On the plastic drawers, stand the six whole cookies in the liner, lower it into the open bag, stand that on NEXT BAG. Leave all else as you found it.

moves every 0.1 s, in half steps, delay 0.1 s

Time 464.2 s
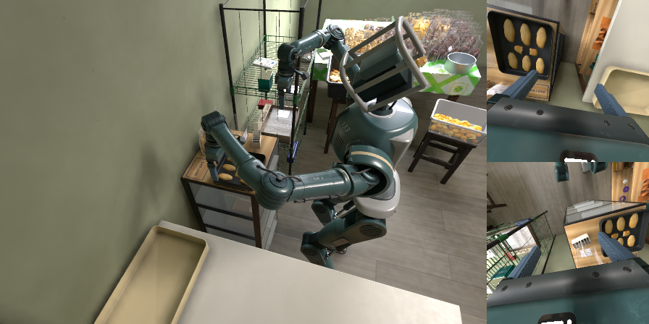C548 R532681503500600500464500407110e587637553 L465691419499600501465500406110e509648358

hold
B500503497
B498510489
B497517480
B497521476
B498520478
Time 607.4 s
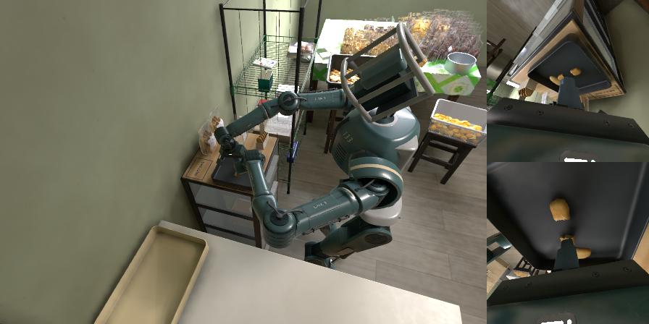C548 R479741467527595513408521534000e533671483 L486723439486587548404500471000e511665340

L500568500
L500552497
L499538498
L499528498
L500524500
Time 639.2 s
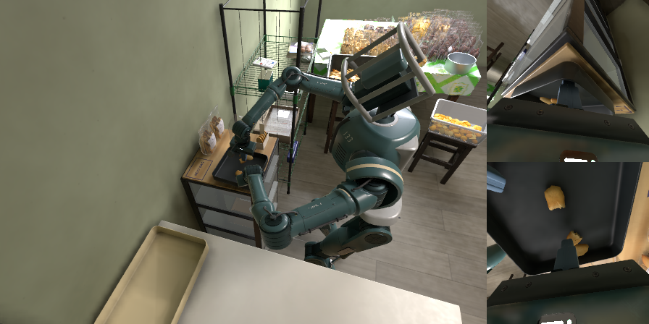C548 R482740472502599514408496539000e538657507 L486743440486586549404500472000e510674342

R478500504493502466500
R481500504495502472500
R488504504497502482500
R494512502499500491500
R495514503
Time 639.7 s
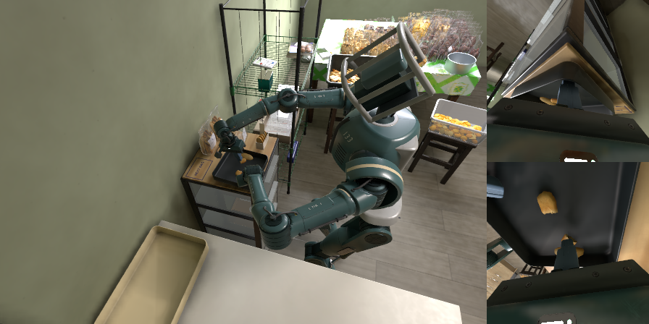C548 R478740472528596508411523540000e533672489 L486743440486586549404500472000e510674342

R497512502
R497510502
R498508501
hold
hold
R501504502
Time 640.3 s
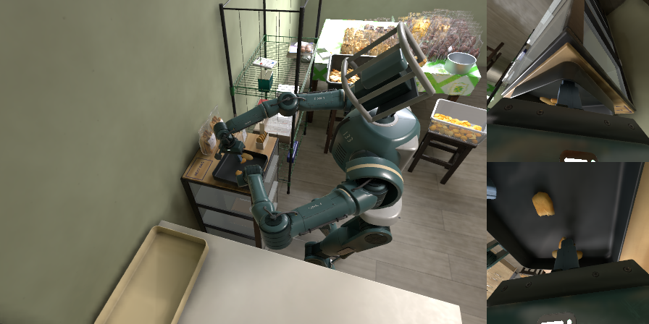C548 R478742473528596508411523540000e533675487 L486743440486586549404500472000e510674342

R504504502
R506504501
R507506500
R509506499
R509506499
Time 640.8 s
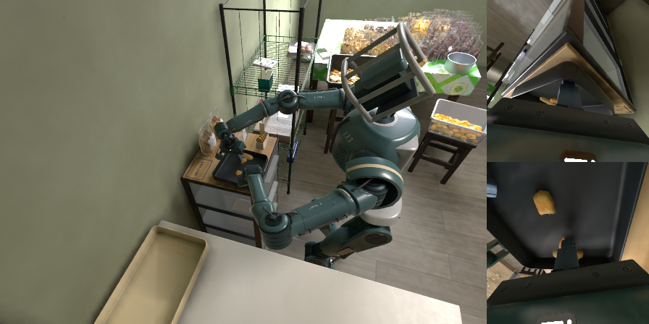C548 R479742473528596508411522540000e533673489 L486743440486586549404500472000e510674342

R510506497
R510506497
R510506497
R509506499
R509506499
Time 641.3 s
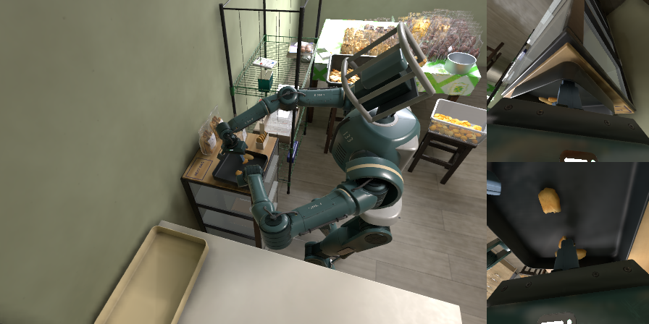C548 R481742472528596508411522540000e534671493 L486743440486586549404500472000e510674342

R508506497
R506506498
hold
hold
hold
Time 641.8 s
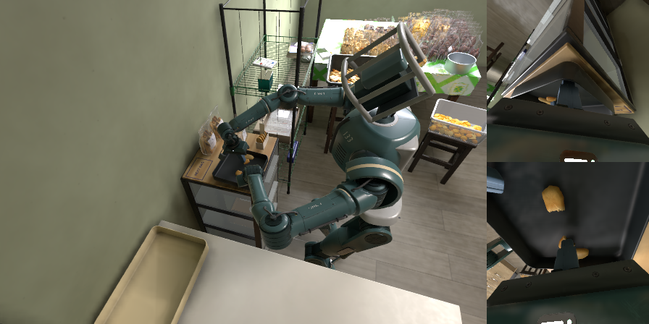C548 R482742472528596508411522540000e534670494 L486743440486586549404500472000e510674342

R504506499
R507506500
R509506499
R510506500
R510506500
R508506501
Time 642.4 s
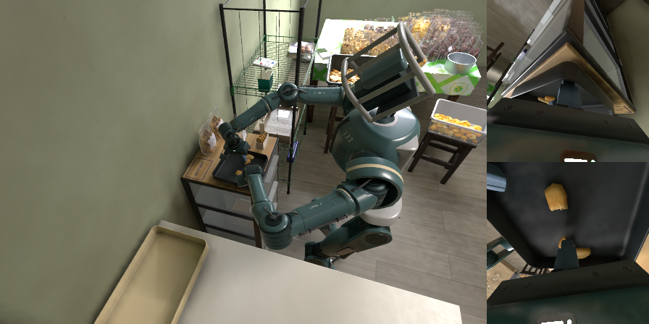C548 R483742472528596508411522540000e534669496 L486743440486586549404500472000e510674342

R506506501
hold
hold
hold
R500506503
R498506504
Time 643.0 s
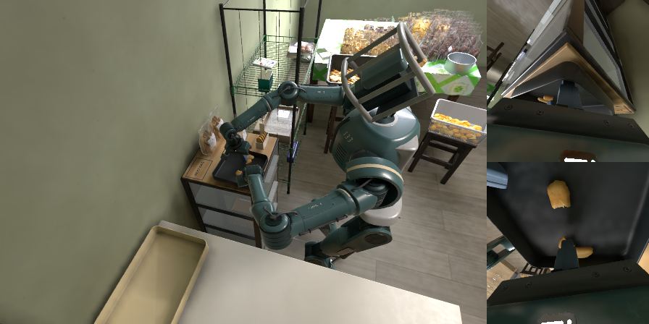C548 R485742472528596508411522540000e535669497 L486743440486586549404500472000e510674342

R497506507
R497506507
hold
hold
hold
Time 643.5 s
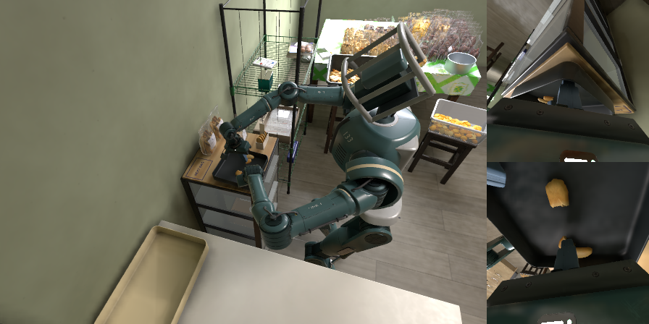C548 R484742472528596508411523540000e535669497 L486743440486586549404500472000e510674342

R497506507
hold
R496506508
R496506508
R496506508
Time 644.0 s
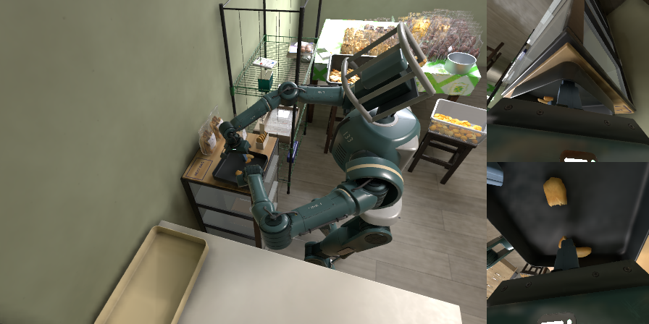C548 R484742473528596508411523540000e535669497 L486743440486586549404500472000e510674342

hold
R496506505
R498506504
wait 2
R498502501
R497498500
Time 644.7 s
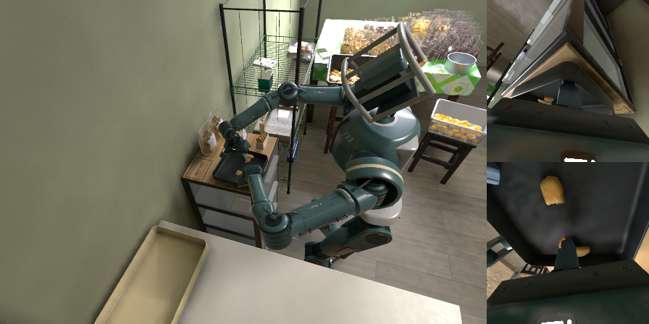C548 R483742474528596508411523540000e535670497 L486743440486586549404500472000e510674342

R498490497
R498482494498498501500
R500484493496488505500
R504494492493476507500
R509500491491460511500
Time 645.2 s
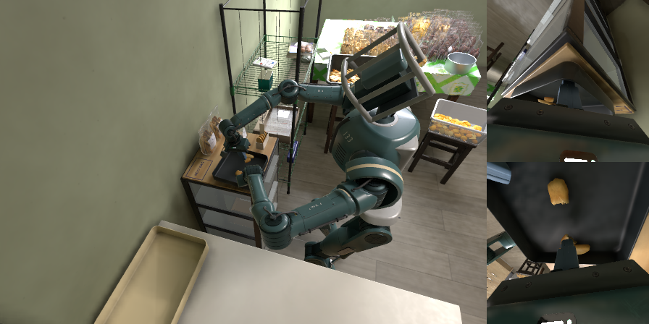C548 R483739473525596508408521534000e535667498 L486743440486586549404500472000e510674342

R512500489488448514500
R515500487486440518500e514470544
R517500486484436519500
R515502487484442516500
R511502487488452514500
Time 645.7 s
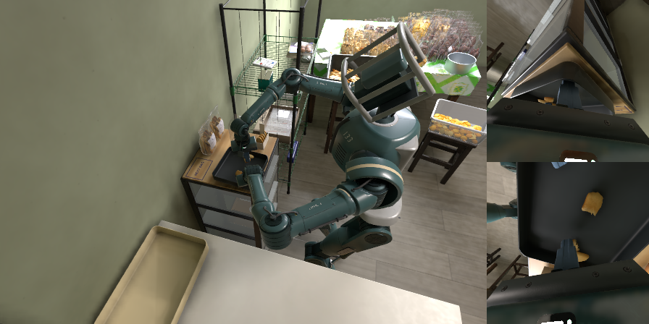C548 R487739469507600505402508482000e539661509 L486743440486586549404500472000e510674342

R506500491491466509500
R505500494495478506500
R502502496497490502500
hold
hold
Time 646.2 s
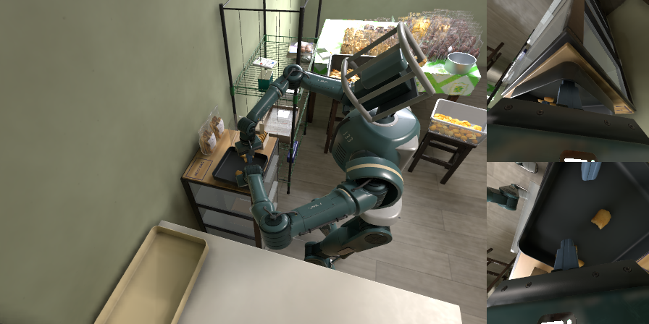C548 R489739467500600500409500460000e541660515 L486743440486586549404500472000e510674342

hold
R500510500
R500518500
R498524501
R498522501
R498514504
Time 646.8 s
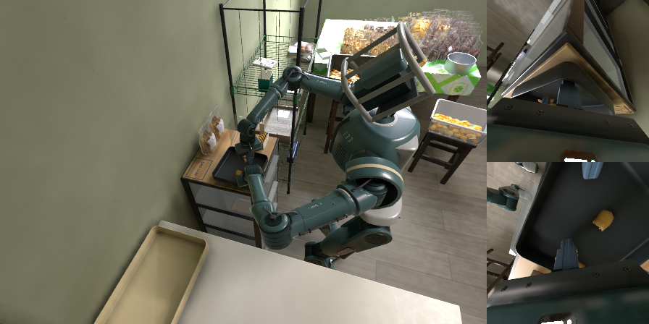C548 R489742467500600500408500460000e541662515 L486743440486586549404500472000e510674342

R495504506
R494500509
R494500509
R494502509
R496502508
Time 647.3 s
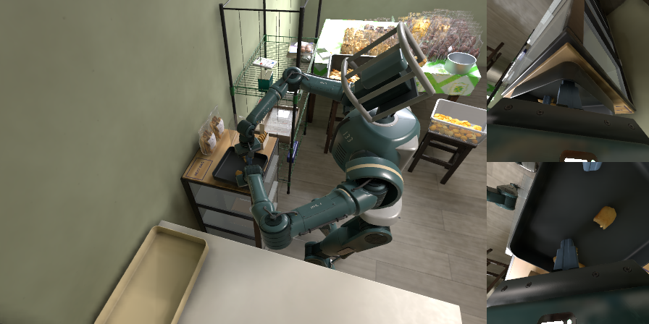C548 R488744469500600500408500460000e541663515 L486743440486586549404500472000e510674342

R496502508
R495500506
hold
hold
R500492497
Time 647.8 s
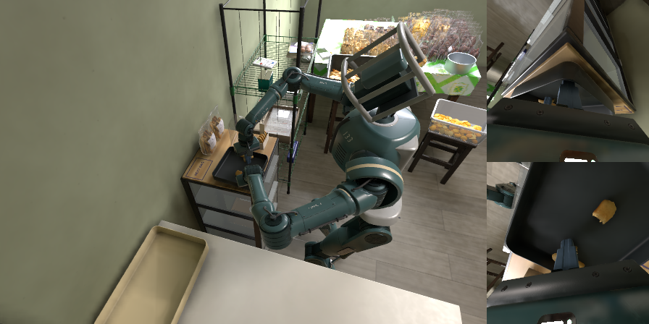C548 R487744471500600500408500460000e541663516 L486743440486586549404500472000e510674342

R500480497
R499466498
R500460500500502500540
R499468506503510500540
R495482511506522501540
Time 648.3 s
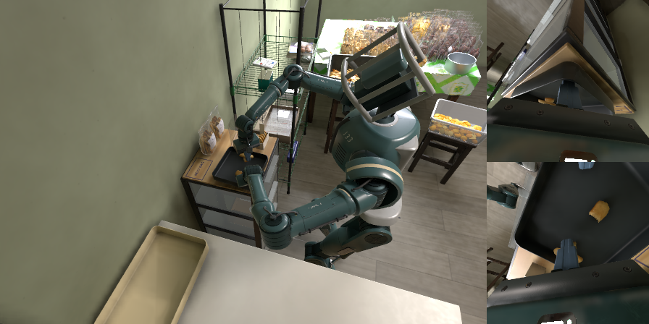C548 R487738470500600500408500460000e542660517 L486743440486586549404500472000e510674342

R492490516509536499540
R493496517510550497540
R491498519513560501540
R491498521514566500540e493486476
R492496520514560500535
